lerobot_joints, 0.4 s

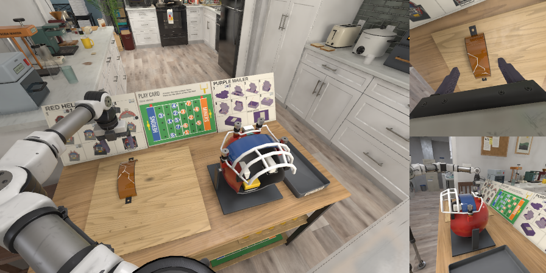R joints -43 95 97 72 83 86 -19, 857 73 170, -1 1 -100, -18 -98 0, 86. Torso joints 687. Base. Head -25 43. Camera 245 -35 704, 66 -31 -68, -43 -90 0
{"j1.pos": -42.5, "j2.pos": 95.4, "j3.pos": 96.5, "j4.pos": 72.4, "j5.pos": 82.9, "j6.pos": 86.1, "j7.pos": -18.8, "grip.pos": 79, "t1.pos": 687.5, "forward.pos": 0.0, "left.pos": 0.0, "turn_left.pos": 0.0, "pan.pos": -25.4, "tilt.pos": 43.0}

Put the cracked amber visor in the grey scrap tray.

{"j1.pos": -42.3, "j2.pos": 94.0, "j3.pos": 97.5, "j4.pos": 72.1, "j5.pos": 84.2, "j6.pos": 84.3, "j7.pos": -19.0, "grip.pos": 79, "t1.pos": 687.5, "forward.pos": 0.0, "left.pos": -0.1, "turn_left.pos": 0.0, "pan.pos": -25.5, "tilt.pos": 43.0}
